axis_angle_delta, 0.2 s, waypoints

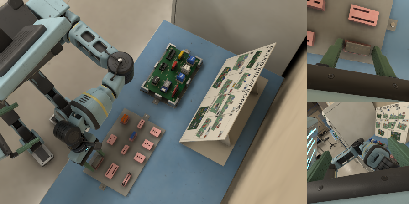R 416 -124 402, 20 98 -7, 93 -21 -30, 110. L 548 -22 34, 42 9 -90, 22 -98 1, 58. Base. Camera 989 -194 1591, -26 29 -92, 74 68 0

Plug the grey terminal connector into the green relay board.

left position: 0.0 0.0 0.1; gripper: 3.6
base: 0.0 0.0 0.0
